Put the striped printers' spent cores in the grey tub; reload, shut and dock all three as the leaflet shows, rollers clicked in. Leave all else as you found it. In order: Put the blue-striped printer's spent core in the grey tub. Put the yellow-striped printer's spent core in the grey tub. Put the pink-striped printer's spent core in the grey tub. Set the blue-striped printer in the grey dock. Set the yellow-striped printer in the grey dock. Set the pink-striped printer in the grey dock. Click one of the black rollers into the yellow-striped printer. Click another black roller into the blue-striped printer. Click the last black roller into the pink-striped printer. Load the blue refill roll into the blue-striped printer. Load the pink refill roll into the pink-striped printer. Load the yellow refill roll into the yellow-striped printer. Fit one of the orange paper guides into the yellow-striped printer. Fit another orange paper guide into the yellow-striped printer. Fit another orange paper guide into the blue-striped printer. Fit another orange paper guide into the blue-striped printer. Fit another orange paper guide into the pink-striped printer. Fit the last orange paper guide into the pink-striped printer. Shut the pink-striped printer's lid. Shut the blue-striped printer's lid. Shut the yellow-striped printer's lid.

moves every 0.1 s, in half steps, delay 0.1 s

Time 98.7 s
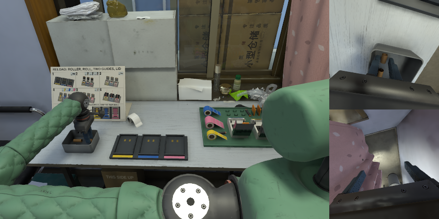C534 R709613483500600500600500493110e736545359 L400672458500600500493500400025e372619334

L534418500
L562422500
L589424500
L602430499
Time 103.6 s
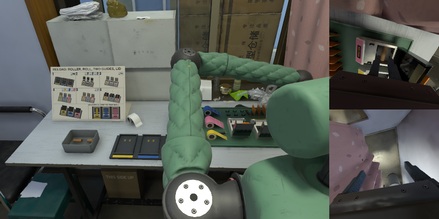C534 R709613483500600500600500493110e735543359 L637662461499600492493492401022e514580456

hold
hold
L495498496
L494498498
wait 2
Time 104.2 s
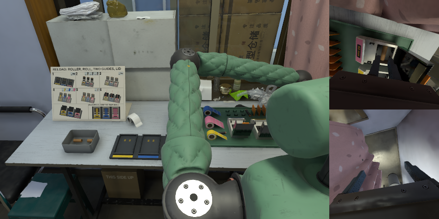C534 R709613483500600500600500493110e735543359 L636662461499600492493492401022e513580456

hold
L500518497
L501540496
L501546496e517534507
L500540497e514526505
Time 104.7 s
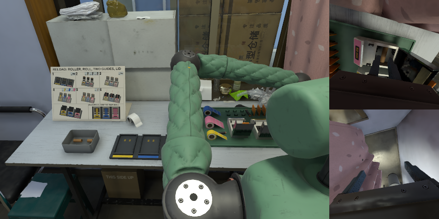C534 R709613483500600500600500493110e735543359 L637667460499600492493492401022e514583457

L498530496
L498518496
L497506498
hold
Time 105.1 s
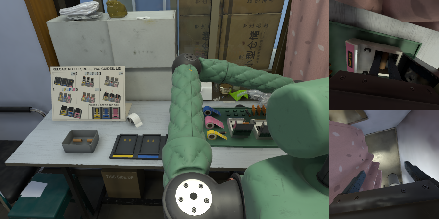C534 R709613483500600500600500493110e735543359 L637674460499600492493492401022e515586457

L498498499
L498498499501498498495
hold
L498496499500500500500
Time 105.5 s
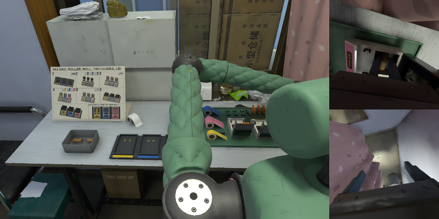C534 R709613483500600500600500493110e735543359 L637675460500600493493493400022e515586457

L498496499500500500495
hold
hold
L498496499500500500495
hold
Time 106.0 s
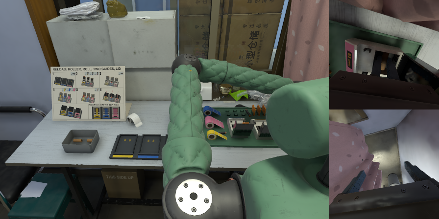C534 R709613483500600500600500493110e735543359 L637675460500600493494493400015e514586457

hold
L498482499
L498464499
L497444500
L490434503e496476495
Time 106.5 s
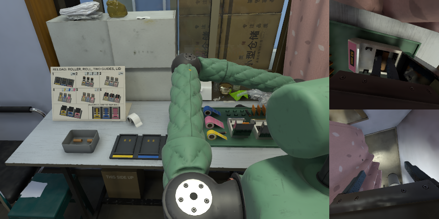C534 R709613483500600500600500493110e735543359 L637671460500600493494493400015e514585457

L466428500e473468493
L436428496e444468492
L410430494e419470489
L397430492e407472485
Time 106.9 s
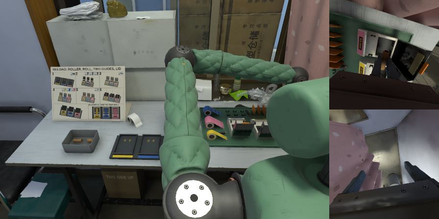C534 R709613483500600500600500493110e735543359 L630657460500600493494493400015e505576455

L388438491500500500500e398476481
L384450490e395486478
L377468490e390498475
L374482490e388504471
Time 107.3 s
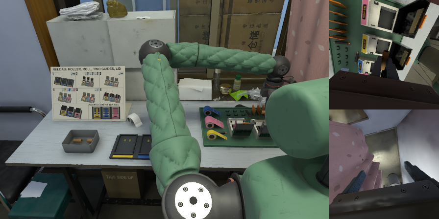C534 R709613483500600500600500493110e735543359 L606644459501600494494494400015e481569450

L368492491502500501500e384512466
L368496491e385516461
L368498491e385520454
L371498491e387520448
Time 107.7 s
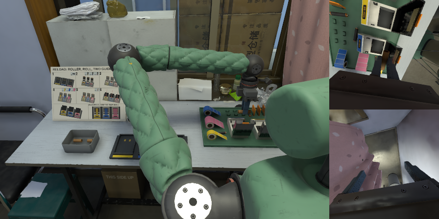C534 R709613483500600500600500493110e736544359 L578642458500600495493495400015e454569441

L371500491e395524444
L371498491e394528438
L368498491502500501500e396532429
L370498492e399534425
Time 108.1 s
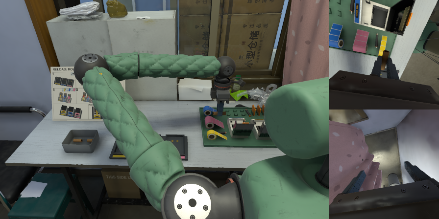C534 R709613483500600500600500493110e736544359 L550642456500600495494495400015e428574427

L371498491e403538420
L369498490e409538414
L368500491e414542411
L373498492502500501500e422542409
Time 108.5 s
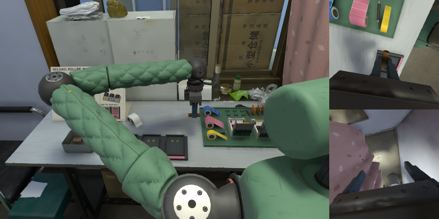C534 R709613483500600500600500493110e736544359 L522642454500600496494496400015e405581408

L373498492e429544407
L373498492e436546407
L373498492e444548407
L370498492502500501500e450546405
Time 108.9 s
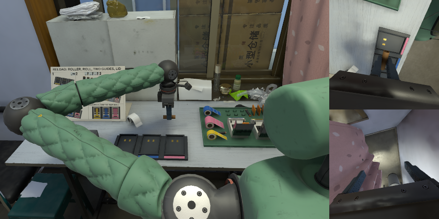C534 R709613483500600500600500493110e736544359 L491642453501600496494496400015e385594380

L370498492e458546408
L373498492e464544413
L373498492
L374498493502500501500
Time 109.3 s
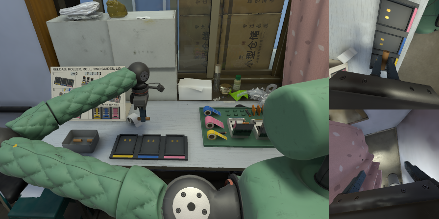C534 R709613483500600500600500493110e736544359 L466642451501600497493497400015e378602363

L374498493
L371498494
L373496492
L370496492
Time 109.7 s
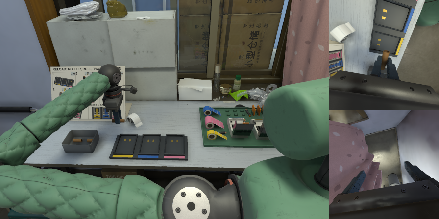C534 R709613483500600500600500493110e736544359 L438642450501600498493498400015e373612345

L373496492502500501500
L374498493e499526460
L383508494503500502500e499524467
L395524495e500520473
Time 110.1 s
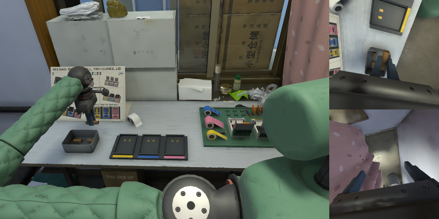C534 R709613483500600500600500493110e735544359 L409643448501600498493498400015e372619332

L426544496e500512480
L457558498502500501500e501510486
L478556499
L494540501
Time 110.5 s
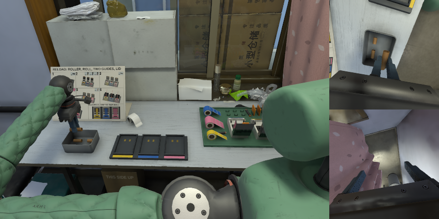C534 R709613483500600500600500493110e735544359 L392652447501600499493499400015e372623326

L500526500502500501500
L503510500
L502502497
L501502498
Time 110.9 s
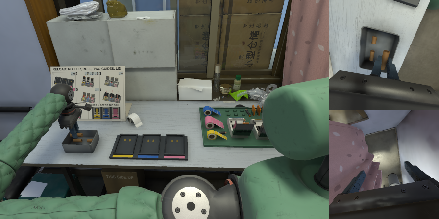C534 R709613483500600500600500493110e736544359 L391659448500600500494500400015e372624324

hold
hold
hold
hold
L504496498
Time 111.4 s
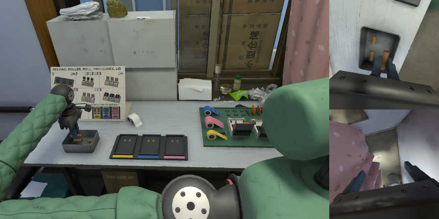C534 R709613483500600500600500493110e735544359 L391660448500600500494500400015e372624324

L507496497
hold
hold
hold
L501516498
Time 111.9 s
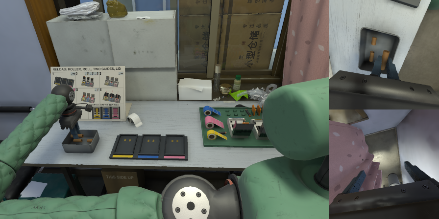C534 R709613483500600500600500493110e735544359 L392660447500600500493500400015e372624324

L501538498502502501500
L501552498
L501552498
L501542498e501506506
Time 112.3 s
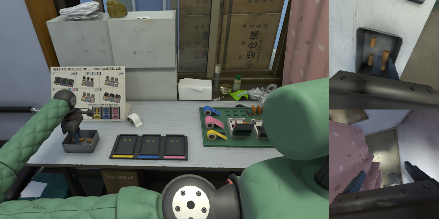C534 R709613483500600500600500493110e735544359 L392668448500600500493500400015e372624323

L501528498
L501520498
L501516496
hold
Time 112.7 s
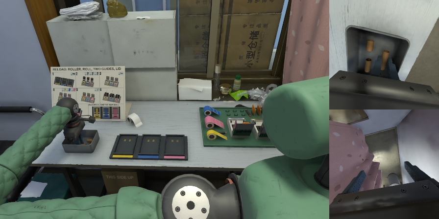C534 R709613483500600500600500493110e736543360 L391676448500600500493500400015e372625322

L501498498
hold
hold
L501496498500500500510
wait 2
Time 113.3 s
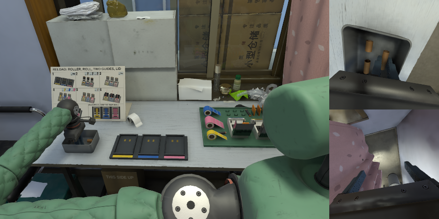C534 R709613483500600500600500493110e736544360 L391677448500600500493500400015e372625322

hold
hold
hold
L501480498
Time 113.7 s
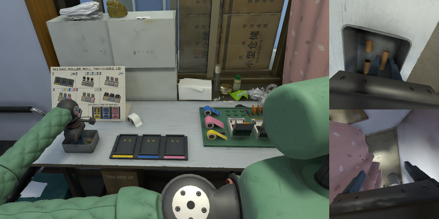C534 R709613483500600500600500493110e736544360 L391677448500600500493500400025e372625322

L503460500
L504438498
L511426498500502500504
L545436503500510500500
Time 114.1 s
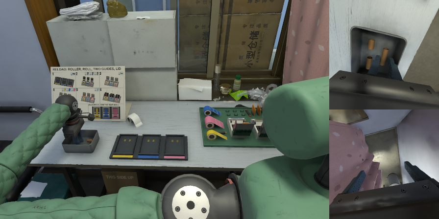C534 R709613483500600500600500493110e736544359 L392670448500600501493501400025e372625323

L581456507500518500510
L606470510500526500500e499480549
L621480511500528500505e501478557
L627484513500530500500
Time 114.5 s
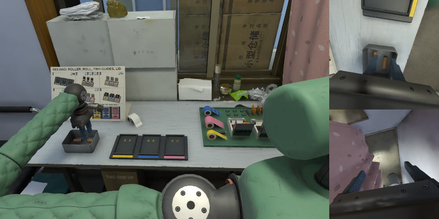C534 R709613483500600500600500493110e736544359 L407660449500600501480501402035e372621328

L627488513500530500506
L625494511500530500500
L625496511498530499505
L623496510500528497500
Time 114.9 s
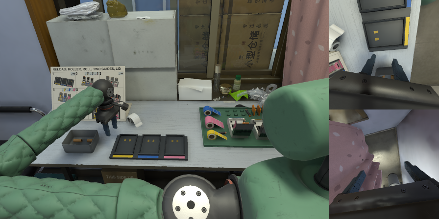C534 R709613483500600500600500493110e735544359 L437658452499600501456500410051e373613346

L625496511501528498506e520454591
L627496513501530498500e528446602
L624496513500530500505
L625498511500530500500
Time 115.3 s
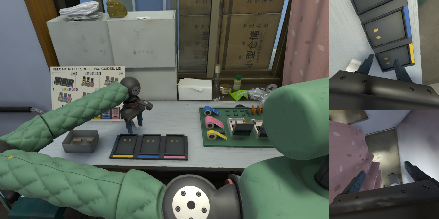C534 R709613483500600500600500493110e735544359 L465658455500600501437500422062e379603367

L623498510501528498506
L623498510500528497500e555456611
L624496513500530500505e563450614
L621496513500530500500e571458613
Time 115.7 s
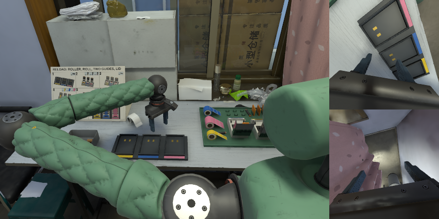C534 R709613483500600500600500493110e735544359 L489658458500600500423500436068e387596384

L622496512501528498506e578466611
L622498512501528498500e583470607
L621498511501530498505e590476604
L619498512501528498500e592484598
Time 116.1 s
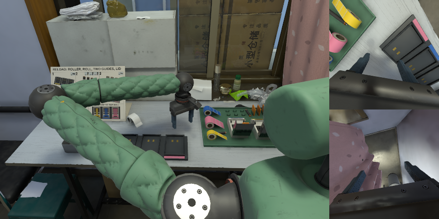C534 R709613483500600500600500493110e736544359 L516658461500600500411500455079e403587407

L622496512500528500506e602484598
L619498512500528500500e605486591
L619498512500530497505e606490582
L622498512500530497500e611496578
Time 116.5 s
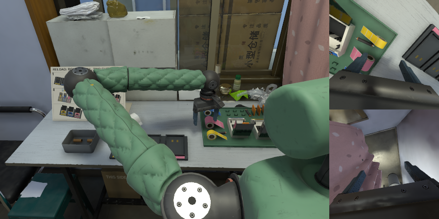C534 R709613483500600500600500493110e736544359 L543658464499600500403499475090e424582427

L619496512501528498505e613500572
L611496511501526498500e606502562
L592498510501522498500e591506548
L571498507501518498500e575508537
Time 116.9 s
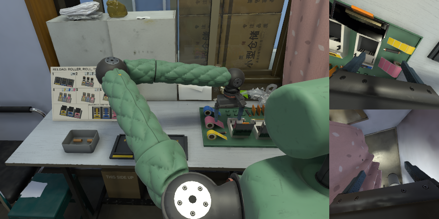C534 R709613483500600500600500493110e736544359 L570658466500600500400500496100e447580442

L549496504501512498500
L526496502501508498500
L512498501
L503500500
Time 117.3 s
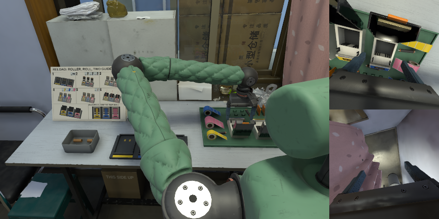C534 R709613483500600500600500493110e735544359 L582658468500600500400500507100e459581447

hold
L498500499
L498500499
hold
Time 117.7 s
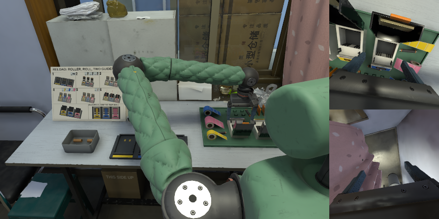C534 R709613483500600500600500493110e736544359 L582659468500600500400500507100e459581447

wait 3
L497498498
L494500498
hold
hold
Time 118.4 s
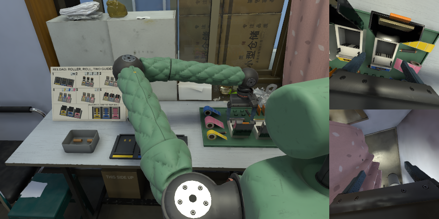C534 R709613483500600500600500493110e736544359 L582659468500600500400500507100e459581447

hold
L500518500
L500542503499500502500
L498552503e517530515
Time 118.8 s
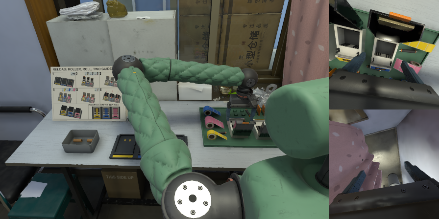C534 R709613483500600500600500493110e736544359 L582661468500600500400500507100e459582448

L497548500e512526511
L497538498e510526510
L498524499e507520507
L498510499
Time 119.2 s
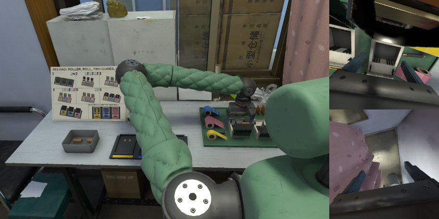C534 R709613483500600500600500493110e736544359 L582672468500600500400500507100e460587449

hold
hold
L498496499501500498460
L498496499501500498460
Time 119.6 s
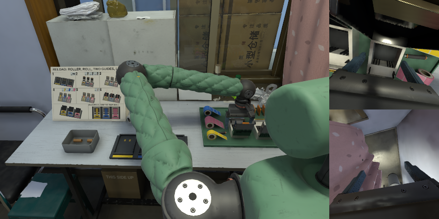C534 R709613483500600500600500493110e736544359 L582673469500600500400500507100e461588450

L498496499500500500460
L498498499500500500460
L498498499500500500490
L498498499500500500490
L498498499500500500490
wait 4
L498484499
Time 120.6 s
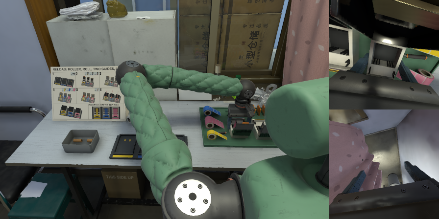C534 R709613483500600500600500493110e736544359 L582673469500600500400500507078e460588450

L498470499500496500500
L500458497500486500500
L498450496500472500500
L497448498500458500500e504474495
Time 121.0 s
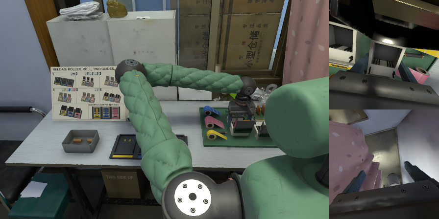C534 R709613483500600500600500493110e736544359 L582668469500600500400500502078e460586449

L492450497500450500500e500472493
L481456496500446500500e491474489
L466466493500446500500e476482485
L448476490500446500500e461488479
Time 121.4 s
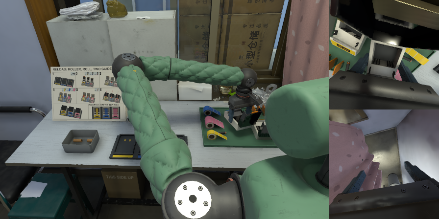C534 R709613483500600500600500493110e736544359 L580659468500600500406500467078e458579446

L435486485500448500500e450492474
L426492483500448500500e441498469
L418496483500446500500e436500466
L418496483500446500500e435502463
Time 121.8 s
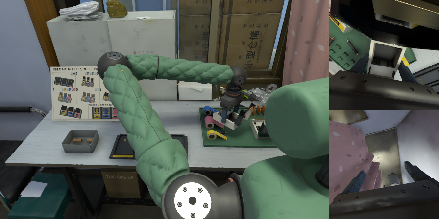C534 R709613483500600500600500493110e736544359 L567656466500600500427500432078e445575439

L418496483500446500500e438502460
L417498482500446500500e437506457
L418496483500446500500e437506454
L418496483500446500500e438508453
